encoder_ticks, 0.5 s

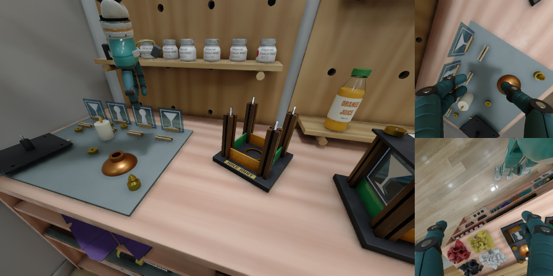R joints 112 108 -75 133 122 -98 -39, 269 -326 386, 0 0 -100, 0 100 0, 126, tips 0 -75 146, 12 74 147, -12 74 147. L joints 73 111 -85 119 -94 62 -95, 337 508 184, 11 16 -98, -54 -82 -19, 59, tips 0 38 146, 12 -37 147, -12 -37 147. Torso joints 480. Base. Head 45 32. Camera 171 63 317, 60 60 -53, 71 -71 0
3321,3280,1194,3561,3431,938,1603,126,0,-75,146,12,74,147,-12,74,147,2876,3313,1086,3399,976,2757,965,59,0,38,146,12,-37,147,-12,-37,147,480,0,0,2048,2560,2412

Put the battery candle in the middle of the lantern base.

3321,3279,1194,3561,3430,938,1603,126,0,-75,146,12,74,147,-12,74,147,2787,3349,1017,3201,1152,2661,865,59,0,38,146,12,-37,147,-12,-37,147,480,0,0,2048,2558,2413
